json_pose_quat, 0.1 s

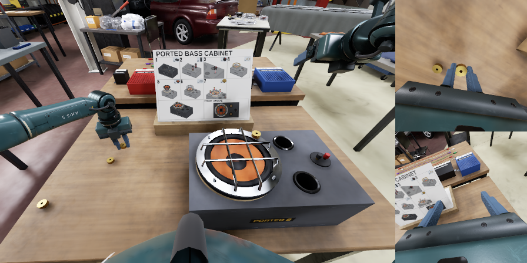R 555 -346 377, 82 -12 -56, -16 -99 -2, 90. L 569 285 51, 1 -1 -100, 28 -96 1, 24. Base. Head -2 43. Camera 112 -3 537, 74 -3 -68, -4 -100 0
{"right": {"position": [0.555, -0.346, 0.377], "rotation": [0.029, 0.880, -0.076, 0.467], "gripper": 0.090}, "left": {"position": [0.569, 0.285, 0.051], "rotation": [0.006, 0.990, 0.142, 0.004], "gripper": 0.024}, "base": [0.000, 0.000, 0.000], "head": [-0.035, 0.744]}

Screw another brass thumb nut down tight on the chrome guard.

{"right": {"position": [0.555, -0.347, 0.377]}, "left": {"position": [0.555, 0.244, 0.077], "rotation": [0.005, 0.985, 0.172, 0.000], "gripper": 0.016}}
